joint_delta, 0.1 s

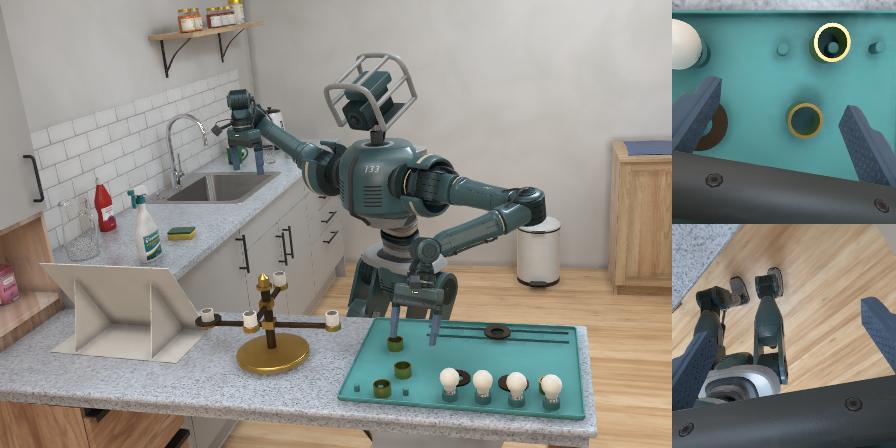R joints 154 55 -115 108 -48 107 -128, 330 -262 437, 0 0 -100, 0 -100 0, 110. L joints 112 91 -123 116 -112 63 48, 421 447 129, 39 9 -91, 28 -96 2, 90. Torso joints 428. Base. Camera 1530 1430 920, -64 -70 -32, -72 69 -9

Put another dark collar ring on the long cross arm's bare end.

L464587490497460459459500 B500500500
